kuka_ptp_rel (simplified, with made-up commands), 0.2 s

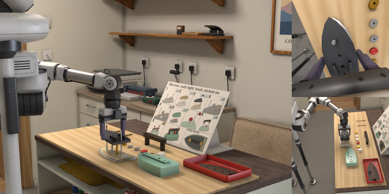R joints -73 102 92 125 82 81 38, 627 67 99, 0 0 -100, 100 0 0, 86. Torso joints 660. Base. Camera -355 -1483 580, 59 79 -17, 80 -60 0

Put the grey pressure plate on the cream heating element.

PTP_REL {A1 0.35, A2 -0.88, A3 1.83, A4 -0.01, A5 1.75, A6 -0.98, A7 -0.25}
GRIP(77.5)
